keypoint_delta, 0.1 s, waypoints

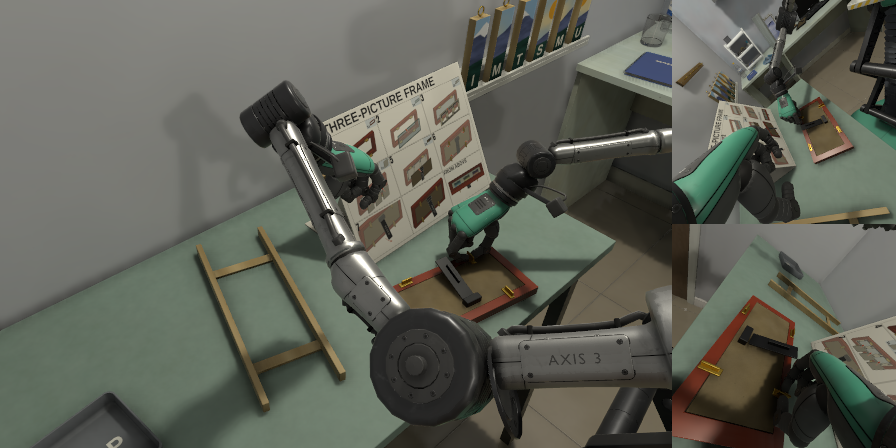R 248 728 761, -1 100 0, -95 -2 -31, 0, tips 17 34 107, 19 54 109, 6 44 66, -10 40 59, -21 40 53. L 22 510 622, 0 100 1, -77 0 -63, 22, tips 16 -21 106, 17 -72 108, 7 -43 74, -10 -40 66, -22 -39 59. Base. Camera 743, 0 64 76, 100 0 0

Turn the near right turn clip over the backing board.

R500504500505500501496500499t500499500i500501500m500500501r500500501l501499500 L499500500496500498503500504t500500500i501500500m500499499r500500500l501500500 B500500500
